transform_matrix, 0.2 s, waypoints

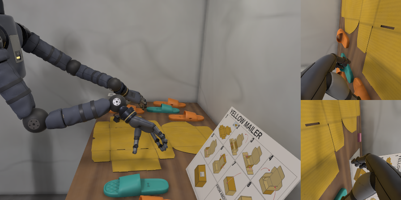R 644 -338 73, 7 -67 -74, 99 16 -5, 96, tips 15 -12 123, 21 106 124, 4 106 125, -13 107 122, -28 104 102. L 672 197 73, 14 66 -74, -96 27 5, 96, tips 15 12 123, 21 -106 124, 4 -106 125, -13 -107 122, -28 -104 102. Base. Camera 437 -1201 529, 22 94 -28, 98 -22 4
right matrix: -0.149 0.986 0.073 0.644 0.729 0.160 -0.665 -0.338 -0.668 -0.046 -0.743 0.073; gripper: 0.096; thumb: 0.015 -0.012 0.123; index: 0.021 0.106 0.124; middle: 0.004 0.106 0.125; ring: -0.013 0.107 0.122; little: -0.028 0.104 0.102
left matrix: -0.232 -0.962 0.142 0.672 -0.706 0.267 0.656 0.197 -0.669 0.052 -0.741 0.073; gripper: 0.096; thumb: 0.015 0.012 0.123; index: 0.021 -0.106 0.124; middle: 0.004 -0.106 0.125; ring: -0.013 -0.107 0.122; little: -0.028 -0.104 0.102
base: 0.000 0.000 0.000

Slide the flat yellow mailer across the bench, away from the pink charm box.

right matrix: -0.149 0.986 0.073 0.643 0.729 0.159 -0.665 -0.338 -0.668 -0.046 -0.743 0.073
left matrix: -0.231 -0.962 0.143 0.672 -0.708 0.267 0.654 0.197 -0.668 0.050 -0.743 0.073
